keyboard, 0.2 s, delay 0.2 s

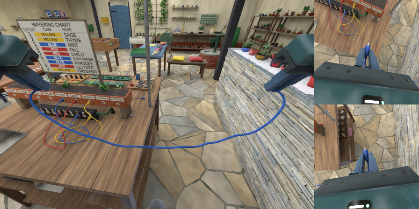R 289 136 273, 1 87 50, 100 0 0, 13. L -291 138 275, 0 87 50, 100 0 0, 13. Base. Head 0 35. Camera 578, 0 58 82, 100 0 0

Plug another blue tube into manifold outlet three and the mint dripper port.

R> x13 L> x13 B -2 5 -0.4
